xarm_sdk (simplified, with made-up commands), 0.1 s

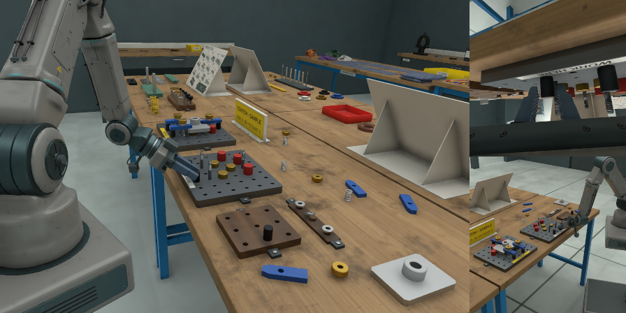R 479 101 49, 62 -55 -56, 67 75 0, 28. Base. Camera -43 -583 460, 65 65 -39, 72 -70 3
arm.set_servo_cartesian([479.3, 101.2, 49.0, 179.5, 55.9, 137.8])
arm.set_gripper_position(215)
base.move(0.0, 0.0, 0.0)

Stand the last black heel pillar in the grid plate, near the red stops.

arm.set_servo_cartesian([479.3, 101.4, 57.9, 179.5, 55.8, 137.7])
arm.set_gripper_position(261)
